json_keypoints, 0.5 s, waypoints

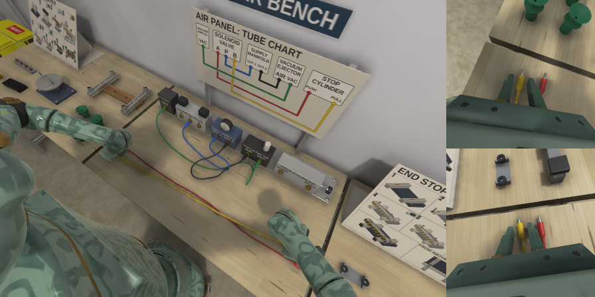R 428 -449 25, 6 -60 -80, -100 -10 0, 28. L 331 398 25, -7 57 -82, 99 12 0, 28. Base. Camera 193 -231 811, 46 27 -85, 56 -83 4
{"right": {"points": [420.7, -376.3, 120.3, 451.8, -446.3, 24.8, 403.8, -451.0, 24.8]}, "left": {"points": [338.9, 329.5, 123.2, 355.0, 400.4, 24.7, 307.1, 394.8, 24.7]}, "base": [0.0, 0.0, 0.000]}

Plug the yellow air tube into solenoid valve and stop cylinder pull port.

{"right": {"points": [420.4, -376.8, 112.0, 451.4, -446.7, 16.5, 403.5, -451.4, 16.5]}, "left": {"points": [338.9, 330.1, 114.5, 354.9, 401.1, 16.1, 307.0, 395.4, 16.0]}, "base": [-0.2, 0.0, 0.000]}
